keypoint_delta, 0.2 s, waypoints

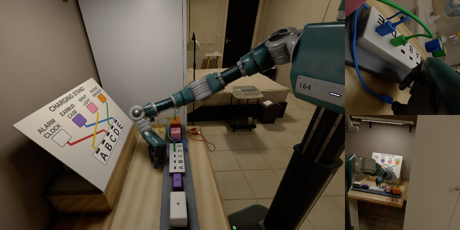R -97 506 501, -13 92 -38, 92 -3 -39, 12, tips 15 28 124, 15 66 126, 7 44 74, -10 40 66, -21 39 60. Base. Camera 556, -2 49 87, 100 5 0

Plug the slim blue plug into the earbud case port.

R485505514522495478518497496t500500500i500500500m500500499r500500500l500500500 B500500500
